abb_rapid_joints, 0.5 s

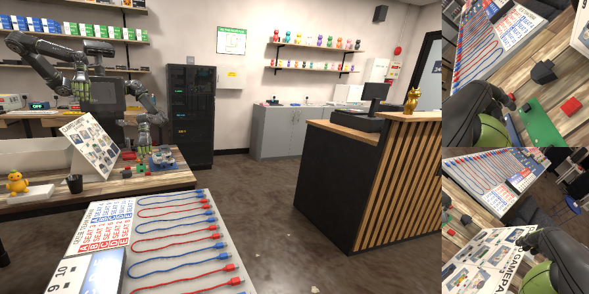R joints 142 24 -114 116 96 -69 87, 424 -45 1106, 0 0 -100, 100 0 0, 96, tips 15 -12 123, 21 106 124, 4 106 125, -13 107 122, -28 104 102. L joints 43 28 -38 83 31 -70 23, 608 195 803, 1 0 -100, -99 13 -1, 44, tips 15 -5 126, 15 -85 125, 6 -43 74, -10 -40 66, -21 -39 59. Torso joints 379. Base. Camera 1747 138 1244, -86 40 -32, 41 91 4
T_ROB_R: MoveAbsJ [142.2,24.2,-113.7,115.5,95.6,-68.7,87.4], vmax, fine, tool0;
T_ROB_R: g_MoveTo 96.0;
T_ROB_R: Set_thumb [15.0,-12.0,123.1];
T_ROB_R: Set_index [21.1,105.6,124.2];
T_ROB_R: Set_middle [4.0,106.3,125.3];
T_ROB_R: Set_ring [-12.5,106.7,121.6];
T_ROB_R: Set_little [-28.1,104.4,102.2];
T_ROB_L: MoveAbsJ [43.1,27.5,-37.9,83.2,30.6,-70.1,23.0], vmax, fine, tool0;
T_ROB_L: g_MoveTo 43.9;
T_ROB_L: Set_thumb [14.8,-5.0,126.4];
T_ROB_L: Set_index [14.9,-84.5,125.5];
T_ROB_L: Set_middle [6.1,-43.1,73.6];
T_ROB_L: Set_ring [-9.8,-40.3,66.0];
T_ROB_L: Set_little [-21.3,-39.4,59.3];
Set_torso [379.2];
Set_base [0.0,0.0,0.0];

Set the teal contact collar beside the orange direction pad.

T_ROB_L: MoveAbsJ [42.2,34.8,-36.0,86.6,44.4,-68.3,7.4], vmax, fine, tool0;
T_ROB_L: g_MoveTo 26.6;
T_ROB_L: Set_thumb [14.7,-17.5,124.5];
T_ROB_L: Set_index [14.9,-74.5,125.5];
T_ROB_L: Set_middle [6.1,-43.1,73.7];
T_ROB_L: Set_ring [-9.9,-40.4,65.6];
T_ROB_L: Set_little [-20.6,-39.5,58.6];
